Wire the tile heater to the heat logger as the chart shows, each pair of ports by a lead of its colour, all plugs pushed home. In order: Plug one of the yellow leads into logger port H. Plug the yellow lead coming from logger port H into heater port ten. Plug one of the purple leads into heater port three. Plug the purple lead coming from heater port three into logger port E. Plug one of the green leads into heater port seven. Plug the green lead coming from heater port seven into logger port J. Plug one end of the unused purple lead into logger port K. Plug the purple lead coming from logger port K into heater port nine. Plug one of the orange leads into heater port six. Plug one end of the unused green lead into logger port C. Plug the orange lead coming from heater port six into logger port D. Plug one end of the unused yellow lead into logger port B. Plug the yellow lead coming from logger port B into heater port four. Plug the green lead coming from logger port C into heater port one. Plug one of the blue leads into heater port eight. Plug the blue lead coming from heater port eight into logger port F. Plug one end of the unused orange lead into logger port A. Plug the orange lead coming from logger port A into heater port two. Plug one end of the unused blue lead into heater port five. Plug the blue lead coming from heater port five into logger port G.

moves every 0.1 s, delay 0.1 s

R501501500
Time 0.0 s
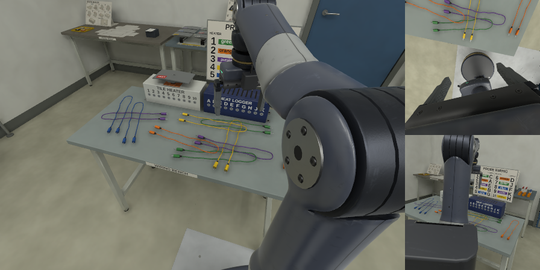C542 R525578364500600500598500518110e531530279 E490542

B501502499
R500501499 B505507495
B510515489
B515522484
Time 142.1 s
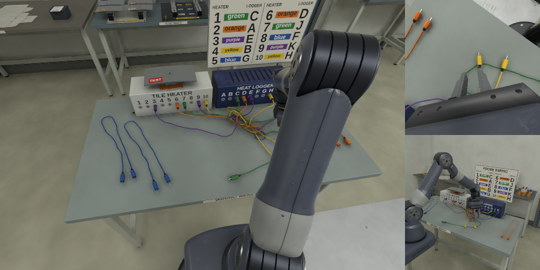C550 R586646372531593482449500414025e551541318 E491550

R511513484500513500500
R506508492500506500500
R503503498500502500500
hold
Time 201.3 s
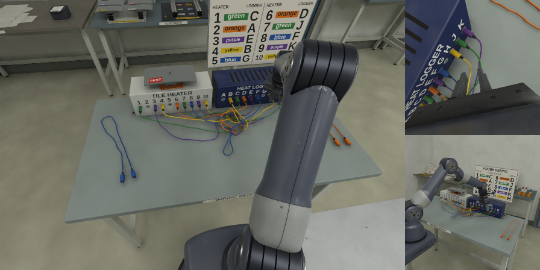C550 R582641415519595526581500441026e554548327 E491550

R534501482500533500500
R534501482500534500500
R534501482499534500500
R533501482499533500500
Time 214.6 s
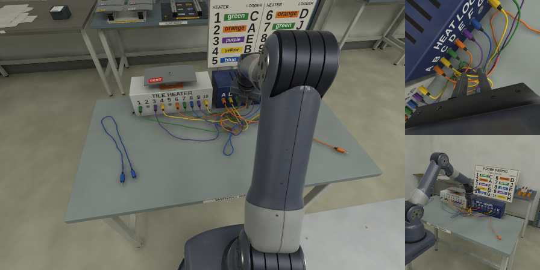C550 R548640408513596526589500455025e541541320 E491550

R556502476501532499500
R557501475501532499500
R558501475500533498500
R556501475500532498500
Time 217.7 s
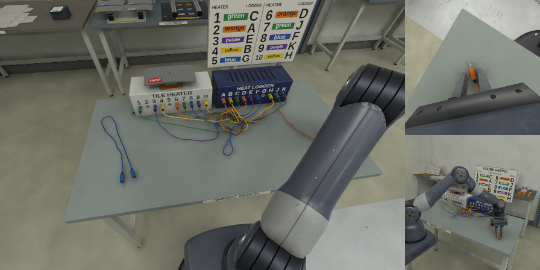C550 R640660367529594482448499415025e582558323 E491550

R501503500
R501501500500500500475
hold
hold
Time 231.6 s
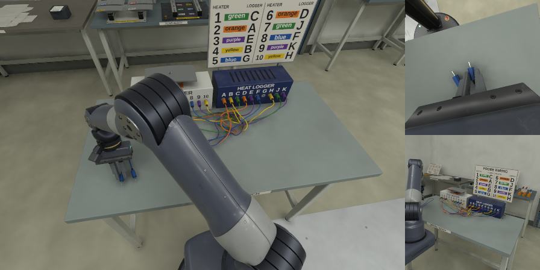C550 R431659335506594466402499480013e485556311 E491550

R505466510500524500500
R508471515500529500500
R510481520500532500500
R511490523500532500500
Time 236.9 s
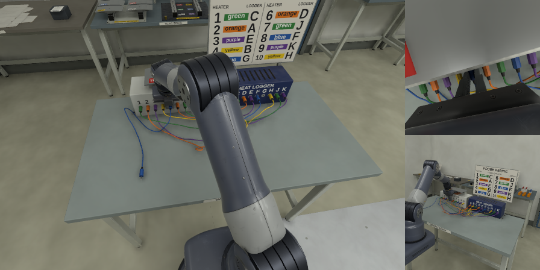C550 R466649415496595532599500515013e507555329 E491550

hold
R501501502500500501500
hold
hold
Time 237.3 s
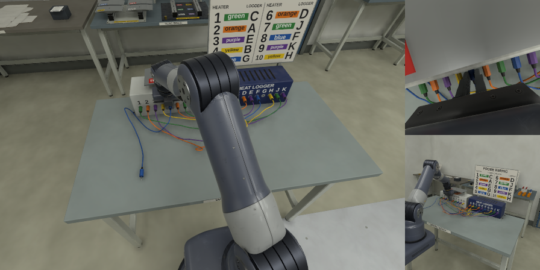C550 R466649415495594533599500515013e507555328 E491550

R501500500500500500500
hold
hold
hold
R501500499
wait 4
R501500499500500500510
R501500499500500500508
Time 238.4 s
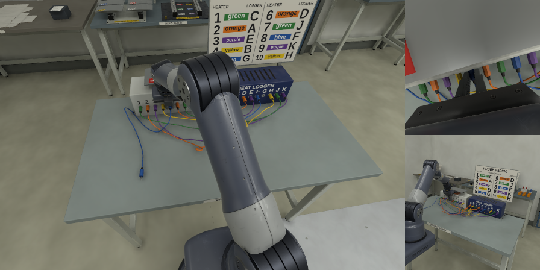C550 R466649415495594533599500515013e507555328 E491550

hold
hold
R502497499501500501500
R502489498
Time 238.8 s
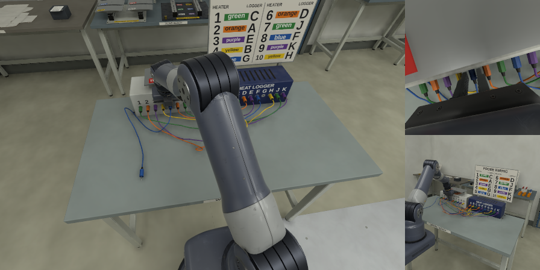C550 R466649415496594533599499515021e507555328 E491550

R502483493501495500500
R502482483501484500500
R501485476500474501505
R498493474500469501500
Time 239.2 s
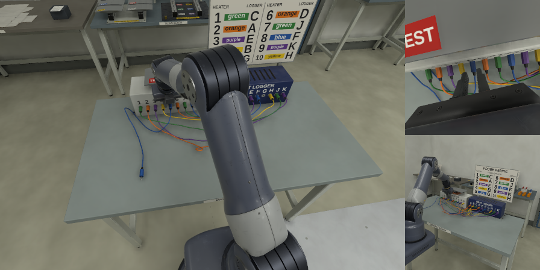C550 R467642410489594534595500531021e510550323 E491550

R495499474500468500500
R493501474500467500500
R492501474499466500500
R492501474499467500500
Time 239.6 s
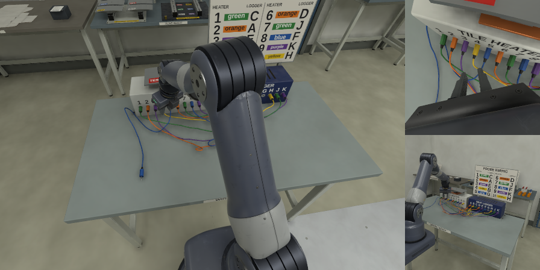C550 R464641399474594525569500572026e514544318 E491550

R492500473500466500500
R492500474500466501500
R492501473500466501500
R493501474500467500500
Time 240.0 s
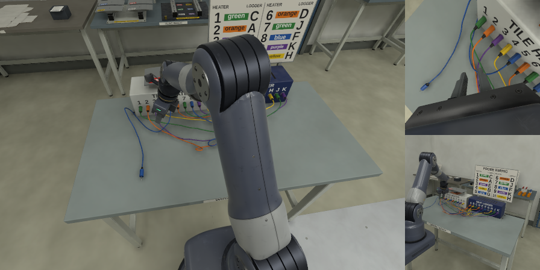C550 R459641387466594509524500597026e515542316 E491550

R493500473500467500500
R493501473499467500500
R494501473499466500500
R495501474500467500500
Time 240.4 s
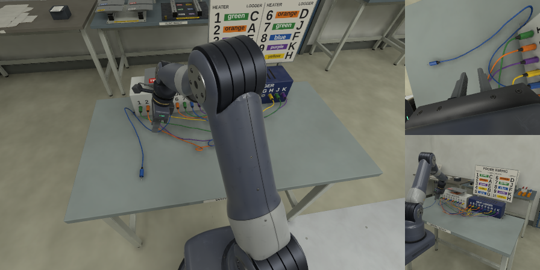C550 R456641375466594490473500596026e513543316 E491550

R495501474500467501500
R494501474499467501500
R495503473500467500500
R495505472500467500500
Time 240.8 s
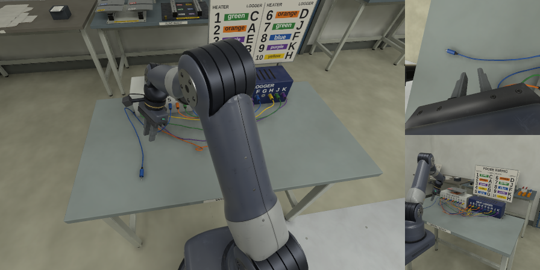C550 R453641365473593476434500575026e510544316 E491550

R495506472500467500500
R495508471500467500500
R494511470500467500500
R494514470499470500500
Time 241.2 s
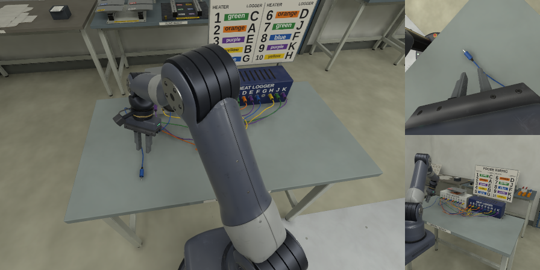C550 R450644351491594466404500527026e504545314 E491550

R494515472499474500500
R496513480500482500500
R498509488500490500500
R500504495
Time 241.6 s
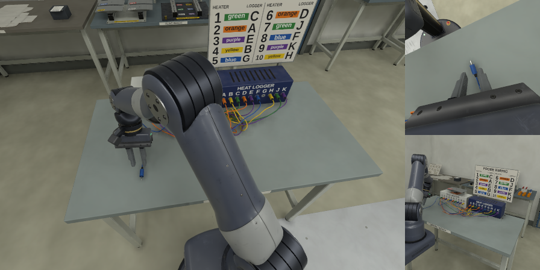C550 R447650341503593465400501493026e498547311 E491550

hold
hold
R502505499501499501500
R502511499
R502518498501498501500
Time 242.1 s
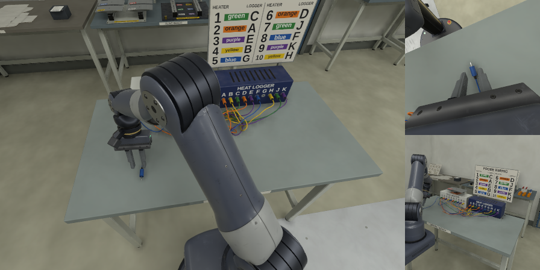C550 R447651340504594465400500491026e497547311 E491550

R502522498501498501500
R502519499
R502513500
R502507500
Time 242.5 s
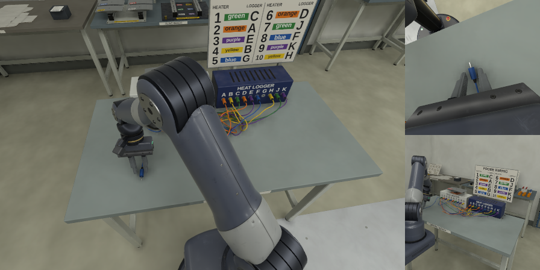C550 R447659340504594466401500488026e495550313 E491550

R501502499500499500500
hold
R501500499500500500474
hold
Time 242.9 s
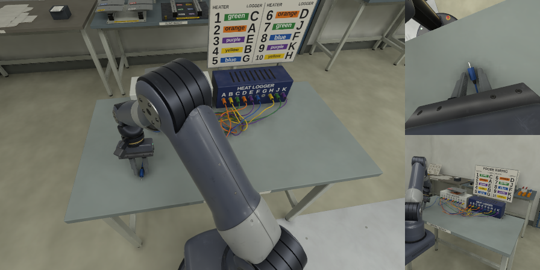C550 R447661340504594466401500488026e494551313 E491550

hold
hold
hold
hold
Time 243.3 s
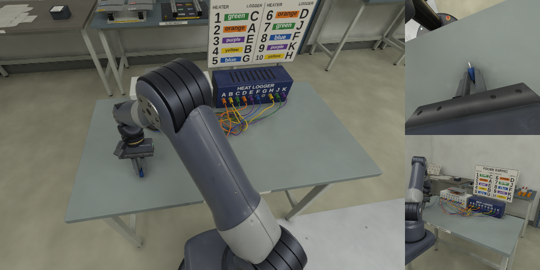C550 R447661340504594466401500488013e494551313 E491550

R501493500501503500500
R502483500501507500500
R507471502500515501500
R513464506499523500500
R521469511500528500500
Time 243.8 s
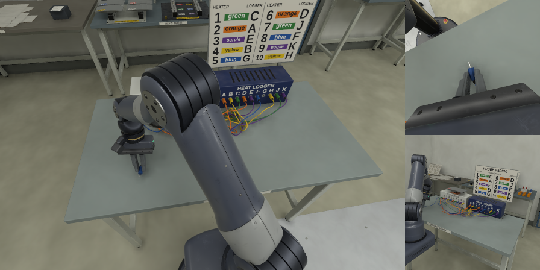C550 R448654340499594466400500500013e498546311 E491550

R528480513500531500500
R532490516500532500500
R534495518500532500500
R535498518500532500500
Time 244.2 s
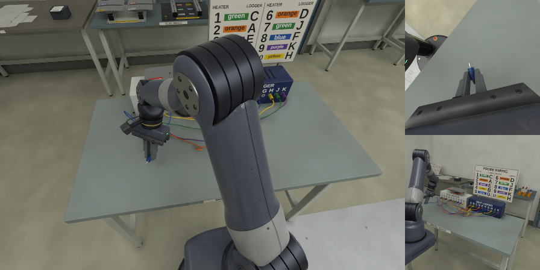C550 R459643346484594470411499545013e511538307 E491550

R536498518500532500500
R537497518500532500500
R537497518500531499500
R536498519500531499500
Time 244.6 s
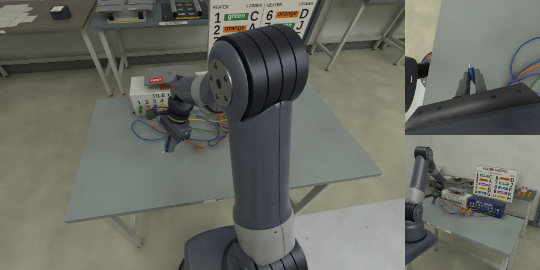C550 R472642353472594479438499579013e522534305 E491550

R536498519500532499500
R537498519500532500500
R538498519500531500500
R538498521500532499500
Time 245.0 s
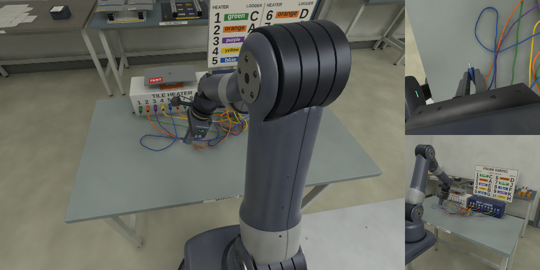C550 R490640363466594496489500599013e530532302 E491550

R540498522500532499500
R543498524500532500500
R546498527501532500500
R548499531500531499500
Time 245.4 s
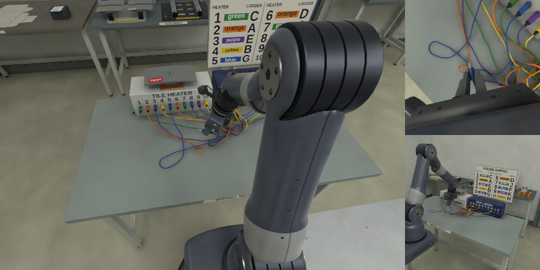C550 R505639372468594511532500595013e535531300 E491550

R551499535500530499500
R553500538500526499500
R551500539500522499500
R550501541500520499500
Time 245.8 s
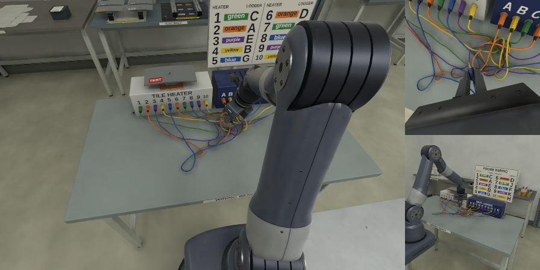C550 R530638388477594525574500567013e541533306 E491550

R549501541501518500500
R549501540501517500500
R550501541500518499500
R550501542500518499500
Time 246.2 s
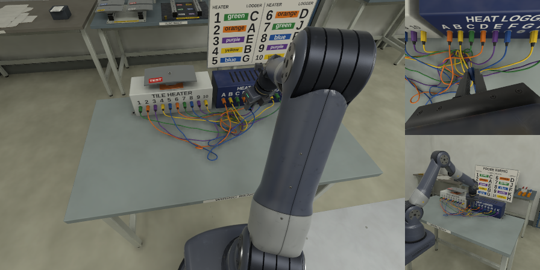C550 R551638406485594531590500543013e548540317 E491550

R548503540501517499500
R538513533501513500500
R527523527500509500500
R514525517500505499500
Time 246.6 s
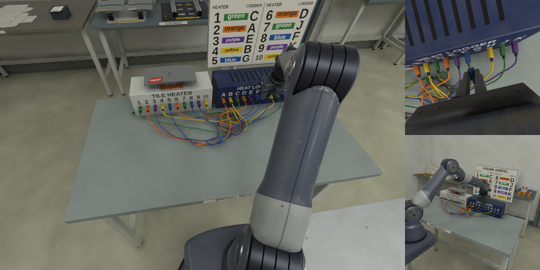C550 R571641423493594533598500519013e556551329 E491550

R505520508
R500510502501500500500
R500504500
hold
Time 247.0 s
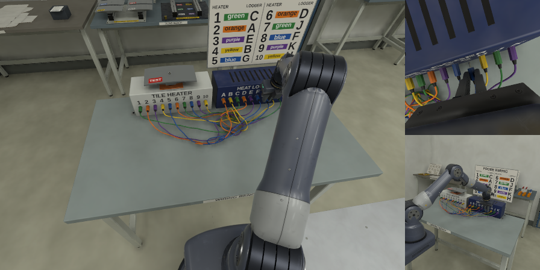C550 R575649428496594534599499515013e558558335 E491550

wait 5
R501501500
hold
hold
R501501499
hold
hold
hold
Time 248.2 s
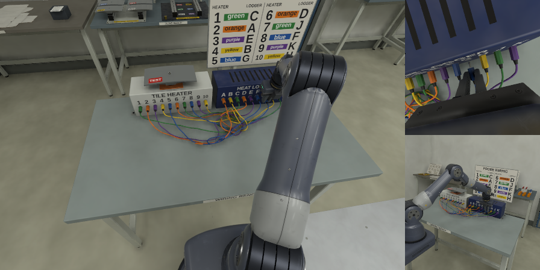C550 R574649427495594534599499515013e558558335 E491550

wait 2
R501500502
R501500504
R501501505
R501501505
R500500505
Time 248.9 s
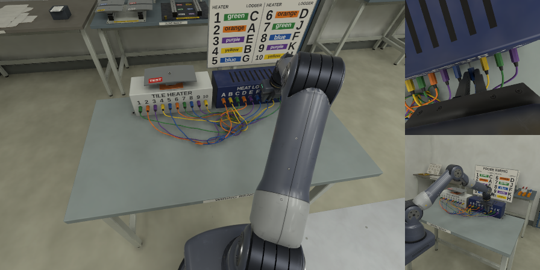C550 R574649429495594534599500515013e558559336 E491550

R500501506
R500501506
R500501506
R500501507
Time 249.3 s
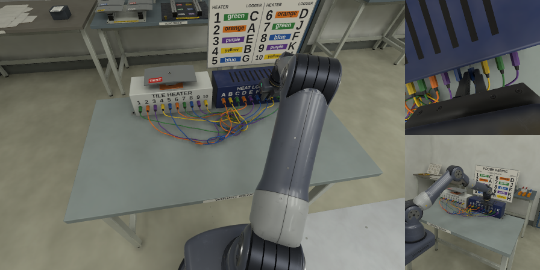C550 R574649431495594533599499515013e558560337 E491550

R500501508
R500501509
R500501509
R501501506
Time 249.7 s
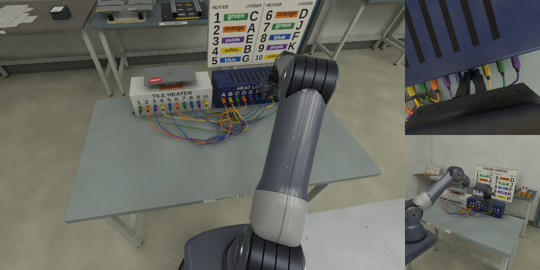C550 R574649432495594533599500515013e558562339 E491550

R501501507
R500501508
R500501509
R500501510
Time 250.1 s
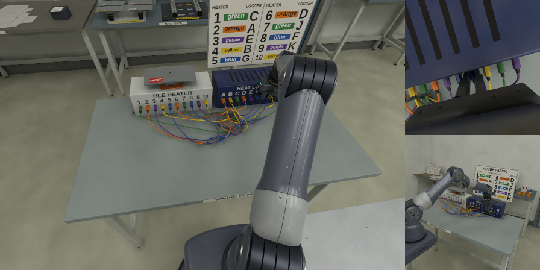C550 R574649433495595532599500515013e558562339 E491550

R500501511
R501501501501500500500
hold
hold
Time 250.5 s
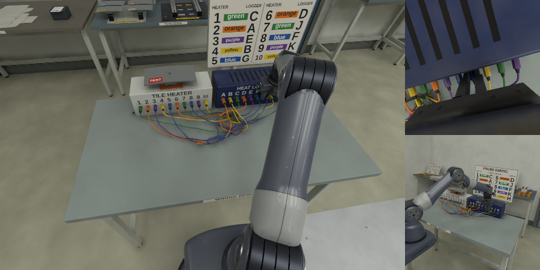C550 R574649433495595532599500515013e558562339 E491550

R501501502501500500500
hold
hold
R501501500500500500500
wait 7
R501501499500500500510
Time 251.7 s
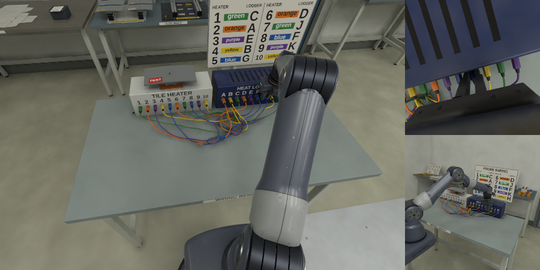C550 R574649432496594532599499515013e558561338 E491550

R501501499500500500508
hold
R502500500
R502498500
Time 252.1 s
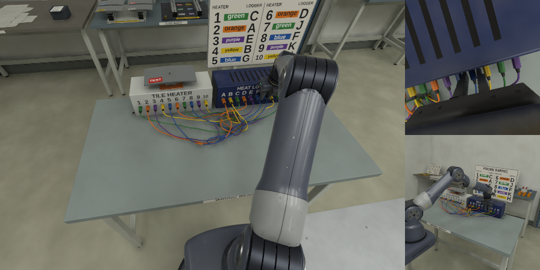C550 R574649432496595532599499515021e558561338 E491550

R502491499501500500500
R502482495502500500500
R504472481
R506466465500500501505
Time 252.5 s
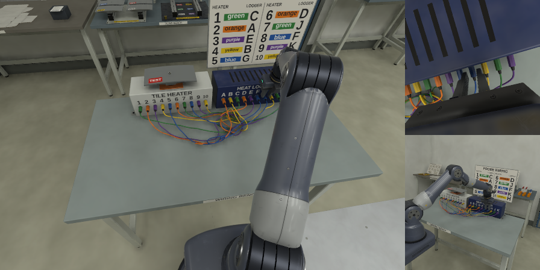C550 R574643430496594534599499515021e557559336 E491550

R507471451498500501500
R508479440496500500500
R507487435495500499500
R507491434495500500533
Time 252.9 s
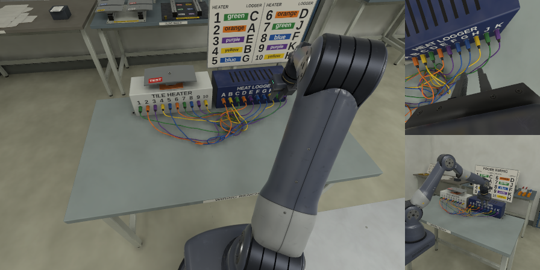C550 R577631408496595531599499515026e556543320 E491550

R506492434495500500500
R507492434494500500500
R507492434494500499500
R507492434494500499500
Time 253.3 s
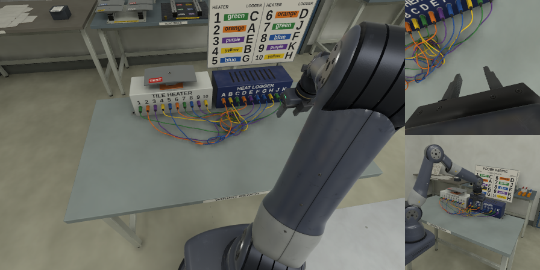C550 R579627379497597525599500515058e553532300 E491550

R506493437494499500500
R506494444495499500500
R505496459496500500500
R503498475497500500500
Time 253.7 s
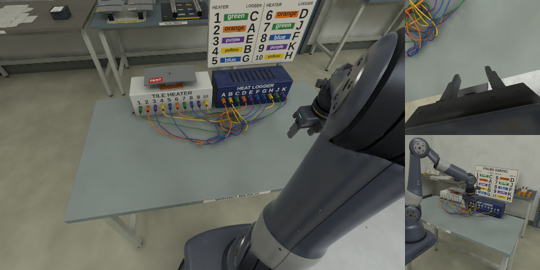C550 R581623356497598519599500516059e546526282 E491550

R502500489
R502501497
hold
hold
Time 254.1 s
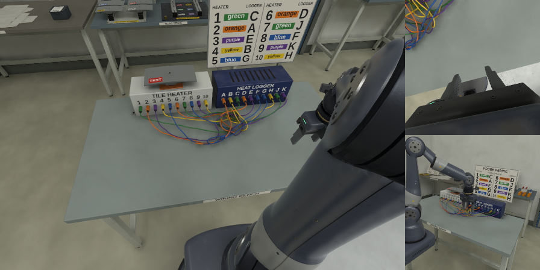C550 R582622349498599517599500515059e544526278 E491550

hold
hold
hold
R502501501
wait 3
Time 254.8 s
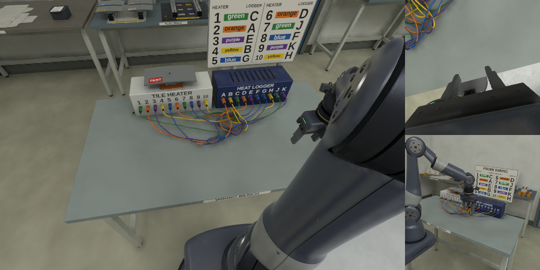C550 R582622349497599517599500516059e545526278 E491550

hold
hold
hold
hold
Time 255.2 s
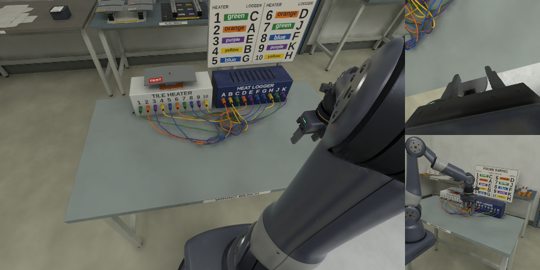C550 R582622349497599517599500515059e545526278 E491550

hold
hold
hold
hold
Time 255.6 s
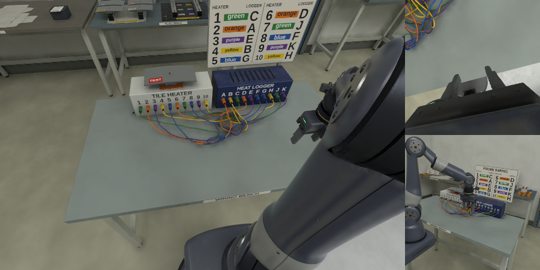C550 R582622349497599517599500515059e545526278 E491550

done
